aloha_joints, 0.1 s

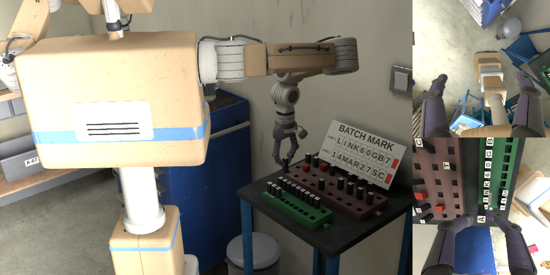R joints 78 77 -105 121 -68 -17 2, 245 -429 127, 1 0 -100, -64 77 -1, 8, tips 0 -12 145, 0 12 146. L joints 126 3 -110 84 -77 37 -102, 397 98 388, 0 0 -100, 0 -100 0, 126, tips 0 75 146, 0 -74 147. Torso joints 705. Base. Camera -1059 -342 859, 89 11 -44, 9 -99 -8
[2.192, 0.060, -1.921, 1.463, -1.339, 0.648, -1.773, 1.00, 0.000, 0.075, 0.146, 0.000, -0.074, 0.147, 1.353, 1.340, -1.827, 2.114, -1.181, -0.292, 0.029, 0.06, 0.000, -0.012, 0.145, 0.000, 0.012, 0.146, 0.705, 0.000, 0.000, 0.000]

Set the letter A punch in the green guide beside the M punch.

[2.192, 0.060, -1.922, 1.462, -1.339, 0.647, -1.775, 1.00, 0.000, 0.075, 0.146, 0.000, -0.074, 0.147, 1.300, 1.435, -1.842, 2.278, -1.163, -0.375, 0.075, 0.00, 0.000, 0.007, 0.135, 0.000, -0.018, 0.130, 0.705, 0.000, 0.000, 0.000]
